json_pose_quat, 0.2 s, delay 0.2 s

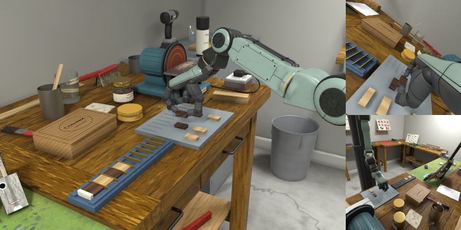R 653 -128 49, 0 3 -100, 100 5 1, 19, tips 23 30 129, 23 82 130, 8 54 76, -13 51 68. Base. Camera 151 649 463, 52 -75 -41, -83 -56 -2
{"arm": {"position": [0.653, -0.128, 0.049], "rotation": [0.011, -0.689, -0.725, -0.013], "gripper": 0.019, "thumb": [0.023, 0.030, 0.129], "index": [0.023, 0.082, 0.130], "middle": [0.008, 0.054, 0.076], "ring": [-0.013, 0.051, 0.068]}, "base": [0.000, 0.000, 0.000]}

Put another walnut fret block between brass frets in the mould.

{"arm": {"position": [0.649, -0.032, 0.048], "rotation": [0.028, -0.686, -0.727, -0.028], "gripper": 0.004, "thumb": [0.023, 0.039, 0.126], "index": [0.024, 0.072, 0.127], "middle": [0.008, 0.053, 0.076]}}
